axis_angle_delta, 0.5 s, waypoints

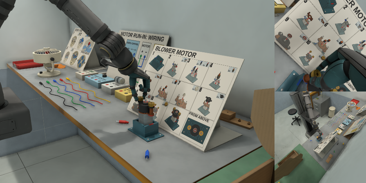R 516 -181 122, 1 -1 -100, 100 -2 1, 8, tips 13 25 105, 13 53 105, 5 38 58. Base. Camera 18 -863 411, 55 78 -30, 81 -58 -1

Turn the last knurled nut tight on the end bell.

position: 0.0 0.1 0.0; rotation: -0.12 0.80 -0.58 0.9; gripper: 0.9; thumb: -1.3 0.1 0.0; index: 1.2 0.0 0.0; middle: 0.0 0.0 -0.1
base: 0.0 0.0 0.0
